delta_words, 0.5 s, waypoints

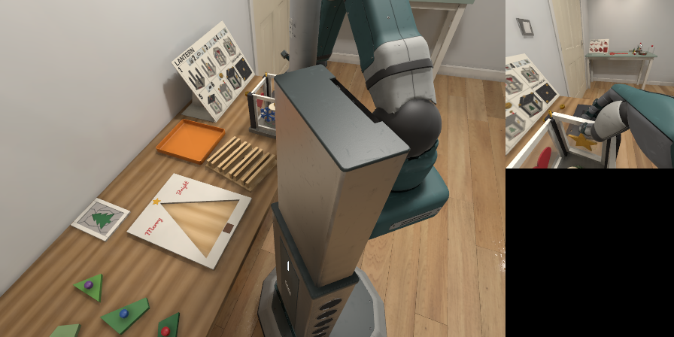R 74 578 986, -59 73 34, 50 0 87, 3, tips 16 36 124, 21 54 126, 4 54 125. Base. Camera 1567, -7 74 67, 100 9 0

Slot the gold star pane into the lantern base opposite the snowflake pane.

R right 1 down 13 tipaway 0 close 3t500501500i500499500 B500500500
